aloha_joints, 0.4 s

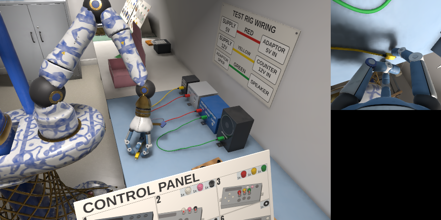R joints -34 40 -50 131 14 31 98, 342 -144 15, -22 -35 -91, -47 -78 41, 31, tips 0 24 115, 20 12 147, -20 11 146. Torso joints 534. Base. Camera 230 -736 669, 28 75 -60, 95 -32 4
[-0.591, 0.706, -0.873, 2.282, 0.242, 0.540, 1.704, 0.22, 0.000, 0.024, 0.115, 0.020, 0.012, 0.147, -0.020, 0.011, 0.146, 0.534, 0.000, 0.000, 0.000]

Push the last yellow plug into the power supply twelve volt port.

[-0.592, 0.702, -0.871, 2.283, 0.246, 0.535, 1.705, 0.21, 0.000, 0.024, 0.115, 0.021, 0.011, 0.146, -0.020, 0.011, 0.146, 0.534, 0.000, 0.000, 0.000]
